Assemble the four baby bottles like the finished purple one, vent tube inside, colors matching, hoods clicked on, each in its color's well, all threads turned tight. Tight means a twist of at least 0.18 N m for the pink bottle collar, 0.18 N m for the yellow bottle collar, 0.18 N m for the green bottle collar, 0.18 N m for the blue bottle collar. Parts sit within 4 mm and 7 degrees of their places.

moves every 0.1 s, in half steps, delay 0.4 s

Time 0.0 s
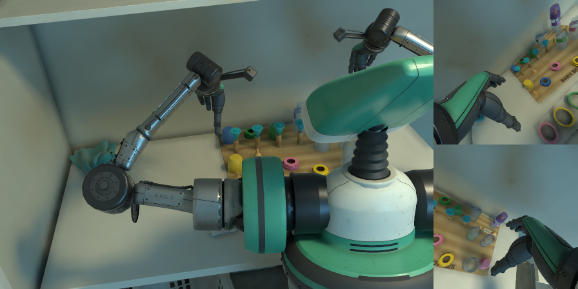C535 R592642529500600499503501600096t515488623i521606624m504606625r487607622l472604602e659629465 L492647492500600499496499400096t515512623i521394624m504394625r487393622l472396602e437637415

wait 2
Li501500500r500511501l500502501
Li502500500m501500500r500542494l502524507
Li502500500m502500500r502563467l506554496
Lr503551448l507561468
Ll505539455
Ll501511465
Ll500499484
Lr500499495l500499494
hold
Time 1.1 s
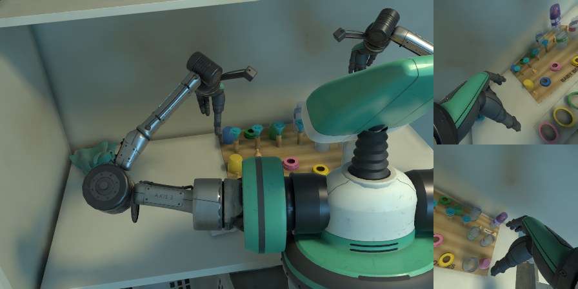C535 R592642529500600499503501600096t515488623i521606624m504606625r487607622l472604602e659629465 L492647492500600499496499400096t515512623i523394624m506394625r489457591l477450598e437637415

Ri501500500r500489501l500498501
Ri502500500m501500500r500458494l502476507
Ri502500500m502500500r502437467l506446496
Rm502500500r503449447l507439468
Rr502477457l505461455
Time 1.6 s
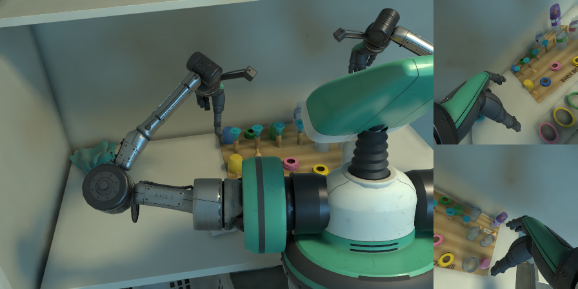C535 R592642529500600499503501600096t515488623i521606624m504606625r487607622l472604602e659629465 L492647492500600499496499400096t515512623i523394624m506394625r490460567l478461561e437637415

Rl501489465
Rr500500496l500500486
Rr500500498l501500497
Rr500500498l501500498 L507508507
Rr500500498 L520520517
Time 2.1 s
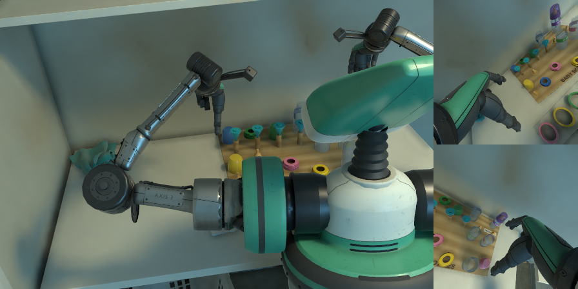C535 R592642529500600499503501600096t515488623i523606624m506606625r490539574l479538577e659629465 L492647492500600499496499400096t515512623i523394624m506394625r490460566l478461560e437637415

Rr500500498l500500498 L534536532
Rr500500498 L548548544
Rl500500499 L555556553
Rl500501499 L560560557
Rr500501499 L560560555
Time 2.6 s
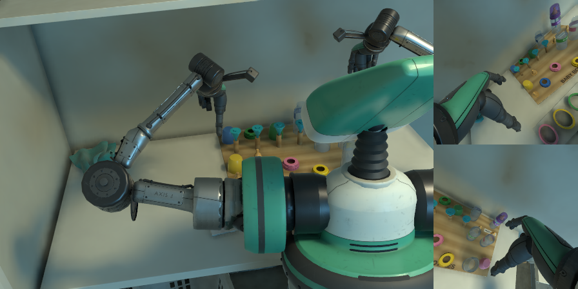C535 R592642529500600499503501600096t515488623i523606624m506606625r490539569l479538562e659629465 L493649494500600499496499400096t515512623i523394624m506394625r490460566l478461560e437633414

L557558551504500497500
L546548542
R500498498 L532534532
L518518518
L507506507
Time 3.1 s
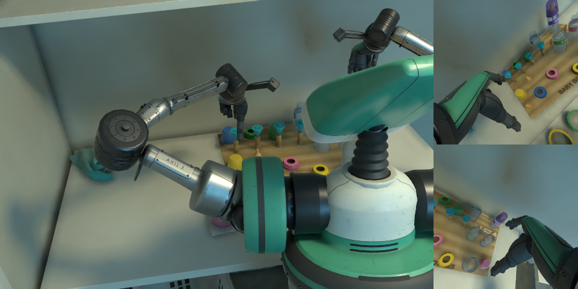C535 R592642529500600499503501600096t515488623i523606624m506606625r490540567l479539560e659629465 L507664507499600498496498400096t515512623i523394624m506394625r490460566l478461560e447609421

L502500500
hold
hold
hold
hold
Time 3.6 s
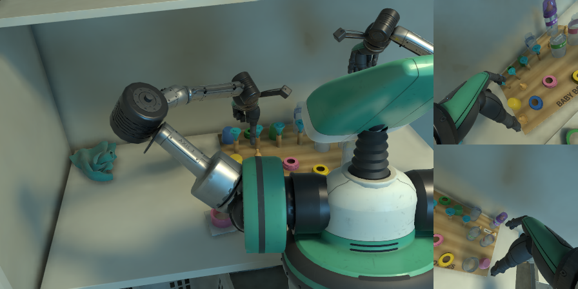C535 R592642529500600499503501600096t515488623i523606624m506606625r490540566l479539560e659629465 L515672514500600500496500400096t515512623i523394624m506394625r490460566l478461560e455602431

L494498501500498500500
L486494502500496500500
L474490501502492500500
L460486501504488499500
L448482501504484497500
L439482500503482496500e475520465
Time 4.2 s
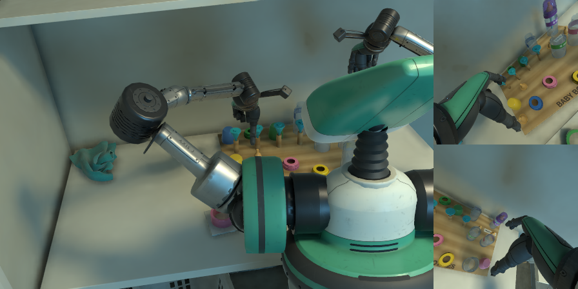C535 R592642529500600499503501600096t515488623i523606624m506606625r490540566l479539560e659629465 L515672514500600500497500400096t515512623i523394624m506394625r490460566l478461560e454603431

L433482497503480496500e475524461
L430484493503480494500e472532459
L432488491503480492500
L436492488503480490500
L444500487501480490500
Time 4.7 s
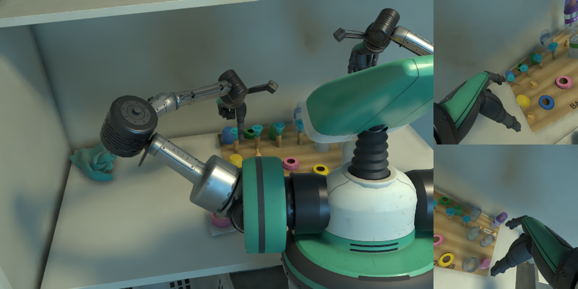C535 R592642529500600499503501600096t515488623i523606624m506606625r490540566l479539560e659629465 L503668515502600503509503400096t515512623i523394624m506394625r490460566l478461560e449607424

L454508488498484488500e477558477
L468514488496488488500e478566487
L485520490496494488500e480576499
L499522496497498490500e485572512
L514522500495504493500e489572524
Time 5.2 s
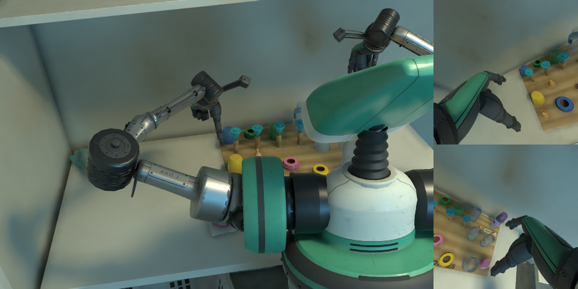C535 R592642529500600499503501600096t515488623i523606624m506606625r490540566l479539560e659629465 L487666513510599507527504404096t515512623i523394624m506394625r490460566l478461560e441619414

L531524502495510495500e495566537
L543518506496514499500e500562544
L552516509496516503500e505552554
L558508508499518506500e509538555
L562504508501518508500e514526557
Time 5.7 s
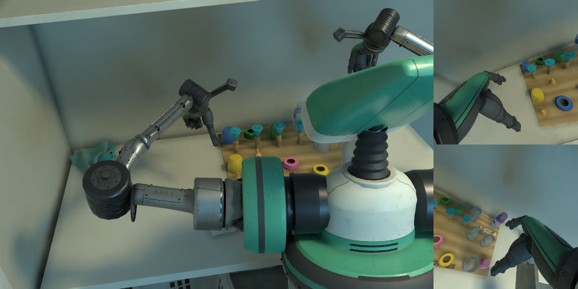C535 R592642529500600499503501600096t515488623i523606624m506606625r490540566l479539560e659629465 L484671511520598504531497405096t515512623i523394624m506394625r490460566l478461560e436638414

L562500508501518510500e516518556
L557494507502518512500e517508554
L553492503502518514500e519502552
L547492504502516514500e518496546
L541492503502514512500e517492540
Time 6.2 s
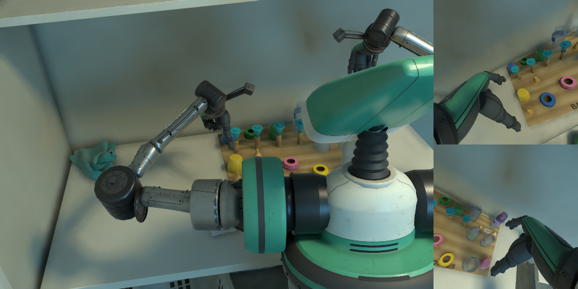C535 R592642529500600499503501600096t515488623i523606624m506606625r490540566l479539560e659630465 L498674513518598499517496402096t515512623i523394624m506394625r490460566l478461560e438650428

L533492502504512512500e514492530
L524494499503508510500e513492524
L518494498501506506500e508494517
L510496499501504504500e505494509
Le503498504
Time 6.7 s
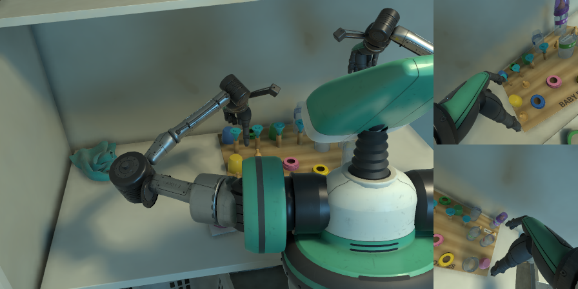C535 R592642529500600499503501600096t515488623i523606624m506606625r490540566l479539560e659629465 L511673514506600499502498400096t515512623i523394624m506394625r490460566l478461560e443650441

hold
hold
hold
R510514483
R521530463
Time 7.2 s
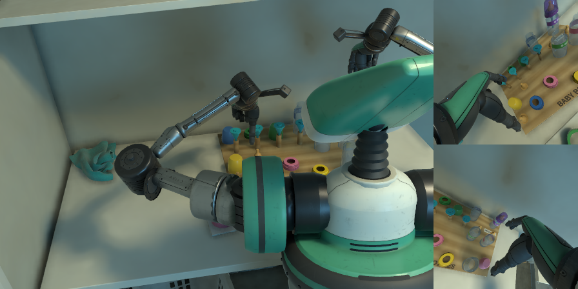C535 R592641529500600499503501600096t515488623i523606624m506606625r490540566l479539560e659629465 L515671514500600500497500400096t515512623i523394624m506394625r490460566l478461560e445649445

R535546445
R544558434
R545562427500500500500
R543558432
R533546445
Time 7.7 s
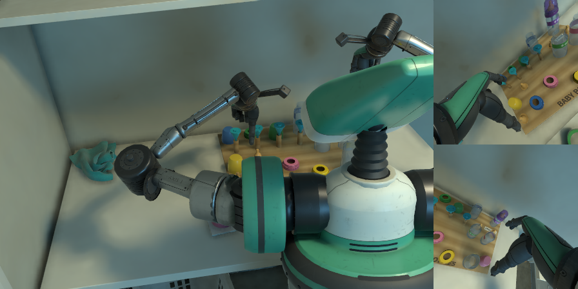C535 R594645525500600499503501600096t515488623i523606624m506606625r490540566l479539560e663631463 L515672514500600500497500400096t515512623i523394624m506394625r490460566l478461560e445649445

R521532463500500498500 L500500500
R510516481
hold
hold
R500498500
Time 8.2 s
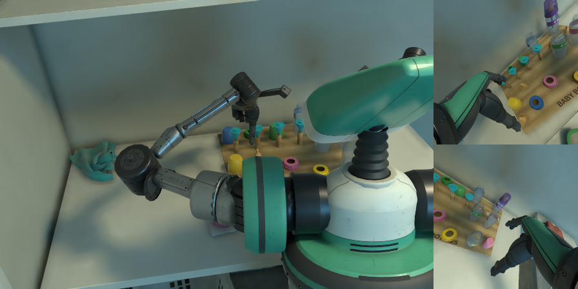C535 R605660508500600500503500600096t515488623i523606624m506606625r490540566l479539560e678640449 L515672514500600500497500400096t515512623i523394624m506394625r490460566l478461560e445649445

hold
hold
R500498500
hold
R500498500
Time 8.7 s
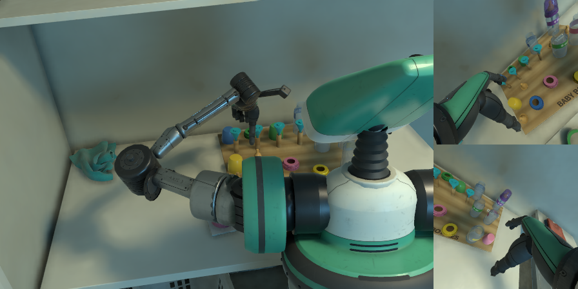C535 R607662506500600500503500600096t515488623i523606624m506606625r490540566l479539560e680640447 L515672514500600500497500400096t515512623i523394624m506394625r490460566l478461560e445649445

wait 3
R500500498498500502500
R496504497497502506500
R491508493493502511500
R484512488490500515500
R480514483485502520500
R475516477479504525500
R470516472476506531500
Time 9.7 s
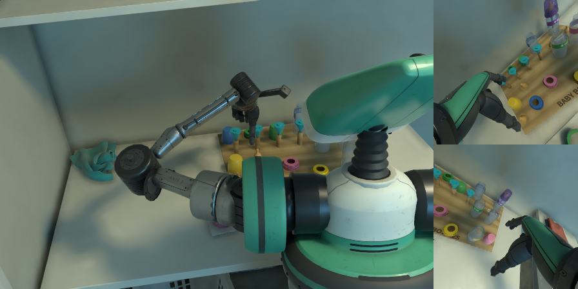C535 R606662506498600499503501600096t515488623i523606624m506606625r490540566l479539560e680641447 L515672514500600500497500400096t515512623i523394624m506394625r490460566l478461560e445649445

R463514467473506538500
R461508463467508543500
R459502461462512545500
R456494459458516550500
R454484458453518553500
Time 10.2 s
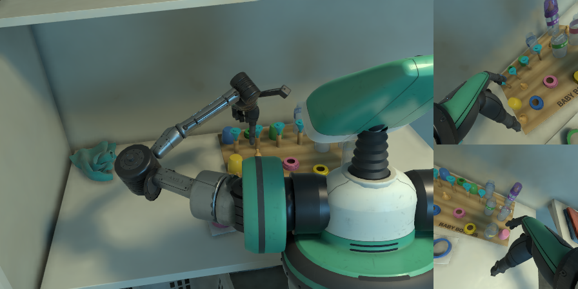C535 R599666500478596484504518598096t515488623i523606624m506606625r490540566l479539560e681643445 L515672514500600500497500400096t515512623i523394624m506394625r490460566l478461560e445649445

R456472459447520555500
R461458465441524558500
R466446472433528561500
R474434483428530562500
R484426498421532561500
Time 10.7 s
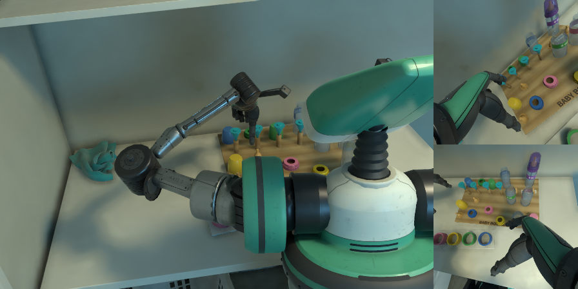C535 R586664488438567459501552585096t515488623i523606624m506606625r490540566l479539560e684648441 L515672514500600500497500400096t515512623i523394624m506394625r490460566l478461560e445649445

R492418515415536562500
R497412537402540565500
R496416561388544567500
R492432578379544564500e498504502
R487456582379538558500e496498513
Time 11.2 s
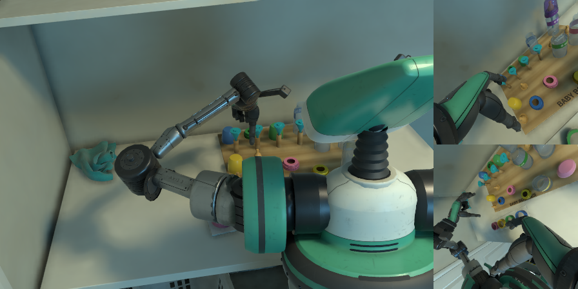C535 R577646483408495461478588541096t515488623i523606624m506606625r490540566l479539560e687653435 L515672514500600500497500400096t515512623i523394624m506394625r490460566l478461560e445649445

R486480580380534554500e492496519
R488498578382532554500
R496510575386530555500
R505510570395532556500
R515506565406534555500
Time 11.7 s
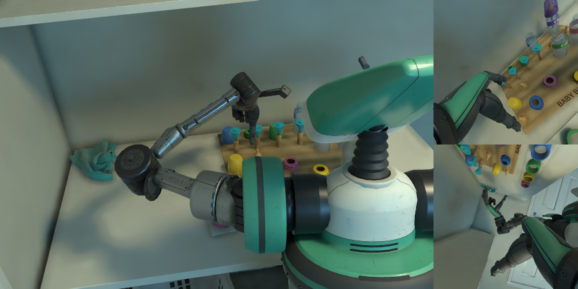C535 R576625502428441536431567471096t515488623i523606624m506606625r490540566l479539560e687654434 L515672514500600500497500400096t515512623i523394624m506394625r490460566l478461560e445649445

R523498555418538553500e489486524
R533492548428540550500
R537492537436540549500
R536502528440540546500e489486522
R534508516443540544500e487480522
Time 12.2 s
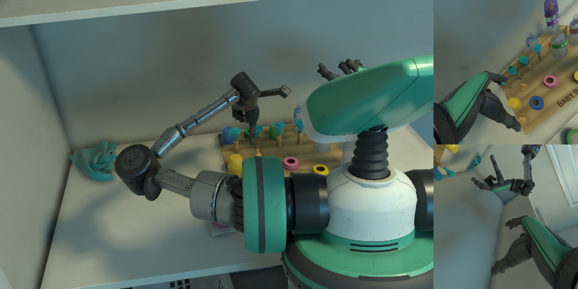C535 R578628524469485594407486467096t515488623i523606624m506606625r490540566l479539560e684653440 L515672514500600500497500400096t515512623i523394624m506394625r490460566l478461560e445649445

R531514506445538542500e488482520
R530520496448538537500e490484517
R530528486448538535500e490484515
R531538478448538533500e490488513
R531546472448536531500e493490509
